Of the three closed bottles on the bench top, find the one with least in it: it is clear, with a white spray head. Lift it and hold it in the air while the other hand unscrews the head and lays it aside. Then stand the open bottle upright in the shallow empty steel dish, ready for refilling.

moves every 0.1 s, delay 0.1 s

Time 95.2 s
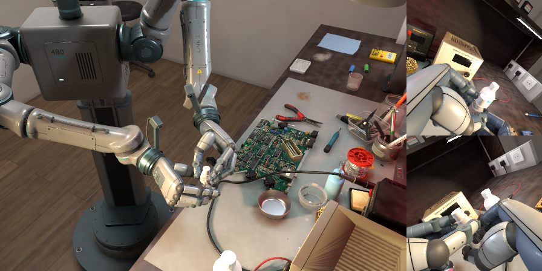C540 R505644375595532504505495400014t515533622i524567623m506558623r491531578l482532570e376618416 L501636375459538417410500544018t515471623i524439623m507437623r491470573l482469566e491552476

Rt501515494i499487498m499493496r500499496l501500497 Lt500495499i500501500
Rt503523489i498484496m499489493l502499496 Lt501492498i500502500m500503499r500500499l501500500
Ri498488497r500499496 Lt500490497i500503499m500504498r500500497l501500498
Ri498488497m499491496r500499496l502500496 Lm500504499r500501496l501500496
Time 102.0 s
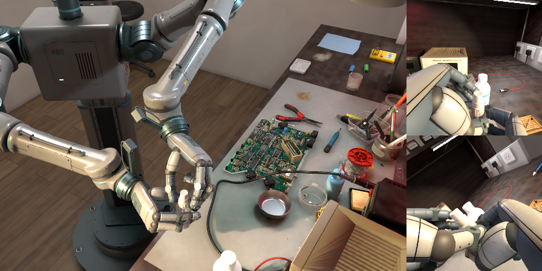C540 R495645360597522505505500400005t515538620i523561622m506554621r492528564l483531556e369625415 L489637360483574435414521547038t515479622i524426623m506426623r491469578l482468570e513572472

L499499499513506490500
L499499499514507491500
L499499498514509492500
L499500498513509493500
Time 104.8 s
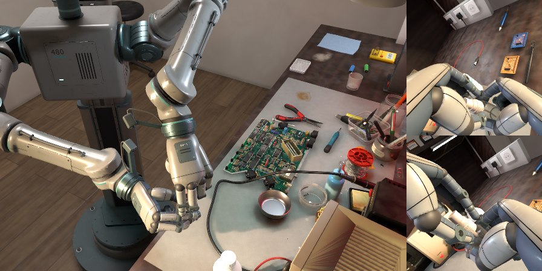C540 R495645360597522505505501400003t514538620i524559622m505553621r492528564l483531556e369625415 L489637359500600500470500595023t515470622i523428623m506435623r491469578l482468570e505566465

Rt507527487i496483494 Lt501491497i500504500m500504499r500500499l501500499
L500500500t500496499i500501500m500501499l500500499
Lt500502501i500498500m500498500r500500501l500500501
L500498500t500504501i500495500m500496500r500500501l500500501
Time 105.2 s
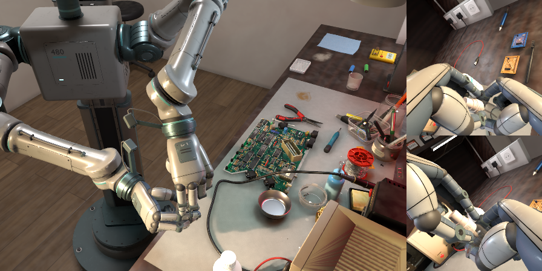C540 R495645360597522505505500400003t514538620i523560622m505552621r492528564l483531556e369625415 L489637359500600500470500595022t515469622i523429623m506435623r491469578l482468569e505566465

L500497500t500504500
Lt500504500i500498500m500496500
Lt500504500i500503500r500500499
Lt500503500i500506500
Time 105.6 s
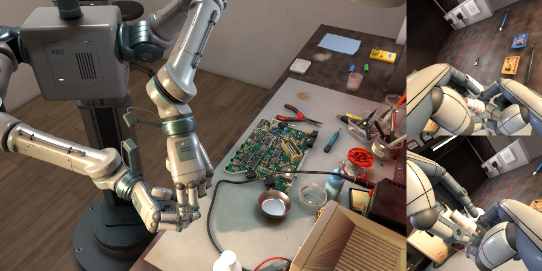C540 R495645360597522505505500400003t515538620i523560622m505552621r492528564l483531556e369625415 L489636359500600500470500595030t515473623i524424623m507431623r491469579l482468570e505566465

Ll500499500
Lt500493499i500505500m500505500
Lt500493499i500505500
Li500505500m500505500
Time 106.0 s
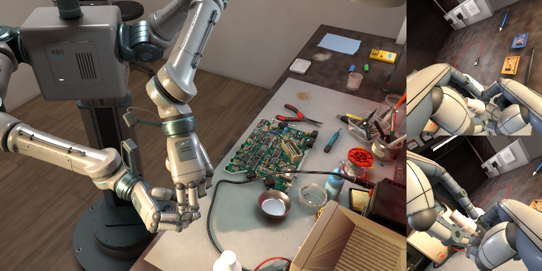C540 R495645360597522505505500400003t515538620i523560622m505552621r492528564l483531556e369625415 L489636359500600500470500595029t515474622i524430623m506430623r491469578l481468570e505566465

Lt500496500i500506500m500505500l501500501
Lt500501500i500506499m500505500
Li500505499m500501500
Lt500498499i500501500m500502499
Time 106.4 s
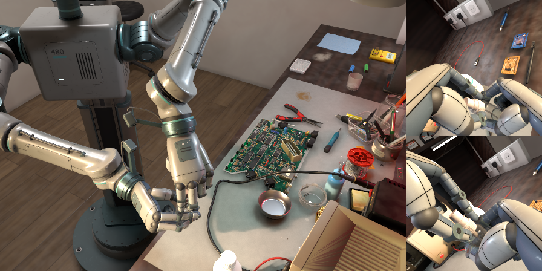C540 R495645360597522505505500400003t515538620i523560622m505552621r492528564l483531556e369625415 L489636359500600500470500595018t515470622i524437623m507435624r492469578l482468570e505566465

Lt502484495i499505499m499507497r500501497l501500498
Lt503473489i498512497m499514494r500501496l501501496
Lt503476490i498513496l502501496
Lt502478491i498513496m499514494r500501496l502501496
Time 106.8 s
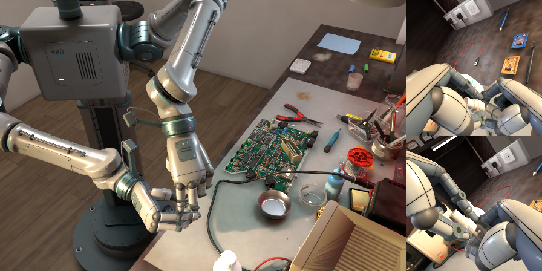C540 R495645360597522505505500400003t515538620i523560622m505552621r492528564l483531556e369625415 L489636359500600500470500595015t515467621i524438623m506436623r492469576l482468568e505566465

Rt506526487i497481493 Lr500501496l502500496
Lr500501496l501501496
Li498510497r500501496l501501496
Lr500501496l500501496
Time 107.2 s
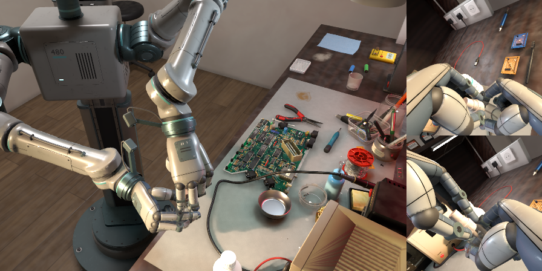C540 R495645360597522505505500400003t515538620i521559622m505552621r492528564l483531556e369625415 L489636359500600500470500595014t515467621i524440622m505436623r492470573l484469563e505566465

hold
Lt504475489i498513496m501516493r500501496l500500498
Lt504472487i497515496m500518492r500501496l500499498
Rt505526488m500494497 Lt505469484i497516495m500519491r500500496
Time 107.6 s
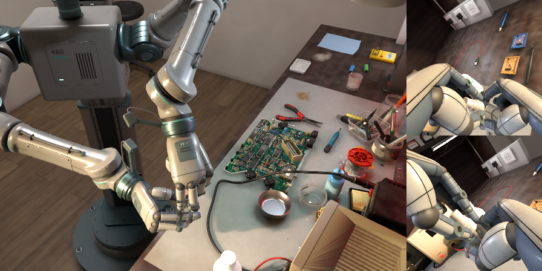C540 R495645360597522505505500400003t515538620i521559622m505552621r492528564l483531556e369625415 L489636359500600500470500595014t515467621i524440622m505436623r492471569l483470559e505566465

L500500500500498500500t503476489i497512496m499515493r500500496l500499498
L500500500500491500500t503477490
L500499500500484500500t504474488i497513496m499517493r500500497
L499499500500481499500t505471485i497515495m500519491
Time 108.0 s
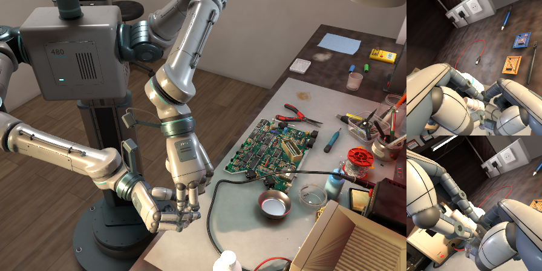C540 R495645360597522505505500400003t515538620i521559622m505552621r492528564l483531556e369625415 L489636359500600500464500593013t514467621i524440622m506436623r492472565l483469557e503565464

L499499500500480499500t507469484i497515495m500520490
L500500500500480500500t507468484i497516494m499523489
L500500500500481500500i497515495
Rt504526487 L500500500500481500500
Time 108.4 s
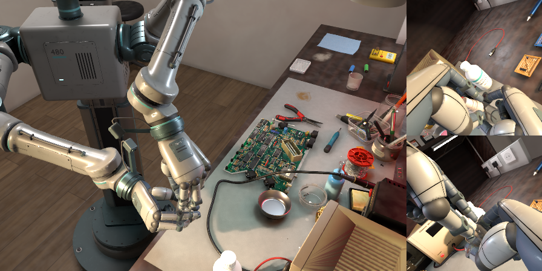C540 R495645360597522505505500400003t514538620i521559622m505552621r492529564l483531556e369625415 L489636359500600500439500579013t511466621i524442622m509435624r492472564l483469556e495561460

L499499500500482500500t511467483
Rt504525488 L499499500500488500500t512471486i497512496m493523490
Lt514468484i497513496m493525488
L501500501t515468483
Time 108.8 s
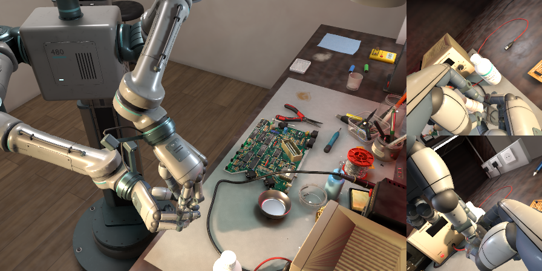C540 R495645360597522505505500400002t514538620i521558622m505551621r492529564l483531556e369625415 L489636359500600499421500562012t509466621i524443622m505435624r492472564l483469556e488560456

Lm501523488
L500499501500499500500t515467483m497524488
L499499500500492500500
L499500500500484500500t515466482m493525487
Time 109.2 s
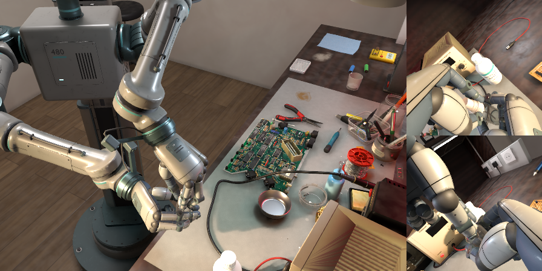C540 R495645360597522505505500400002t513538620i521558622m505552621r492529564l483531556e369625415 L489636359500600499420500560012t510467621i525444622m511435624r492472564l483469556e487559455

L499500500501481500500e479499487
L499499500501482500500t517466482
L500499501500488500500
Lt519466481
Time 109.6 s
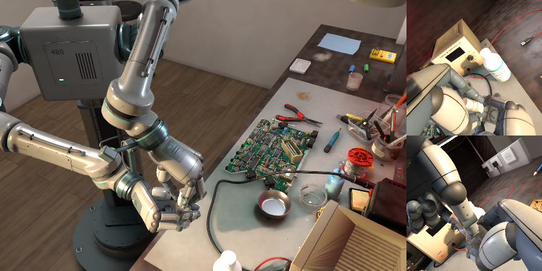C540 R495645360597522505505500400001t513538619i520557621m505552621r492529564l483531556e369624415 L489636359500600500408500538011t509467621i524445621m507435624r492472564l483469556e480560451

hold
Lt520465481
L500499500500498500500
L500499500500491500500t521465480
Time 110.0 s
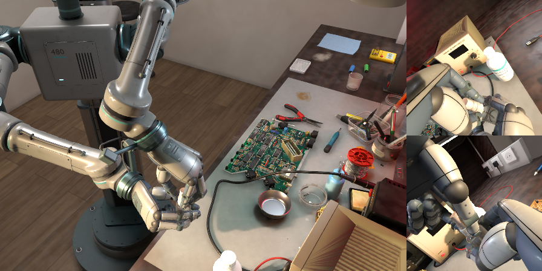C540 R495645360597523505506500400001t513538619i520557621m505552621r492529564l483531556e369624415 L489636359500600500407500537011t509467621i524445621m507435624r492472564l483469556e480560451

L500500501500483500500
L500500501501480500500t515466481i497509497
Rt506523490i500488495m500493496 L498500500501482501500t494479489i497512495m499513495
L498500500500489501500m500504500
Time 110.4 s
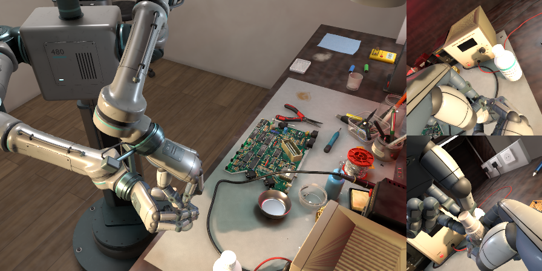C540 R495645360597522504505500400000t513541618i520552620m505552621r492529564l483531556e369625415 L489636359500600500401500514000t530450615i523446621m505456614r492472564l483469556e475562445

Rt503513496i501495499m500495498 Lt490489495i499510496m500497504
Rt502510497i500498500 Lt492488494i500512496
Ri500497499 Lt493485492i500515495m500499501
Rt503516493i499493497m500493496 L500500499t494480487i498518493m500502499l501500501
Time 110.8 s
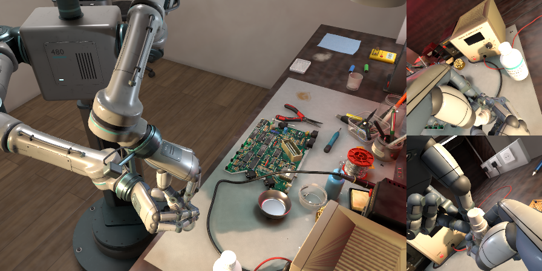C540 R495645360597522505505500400000t514541619i522554621m506553621r492529564l483531556e369625415 L489636359500600500400500507000t527450616i522443622m505457615r492472564l483469556e474562445

Rt504520491i499490496m500492495 L502496499t495478485i497519492m500503498
Rt503517492i499493497 L503492500
Rt501510497i500496499m499493497 L503487501t495475484i494522491m500504498
Ri499497499 L502484501t495477485
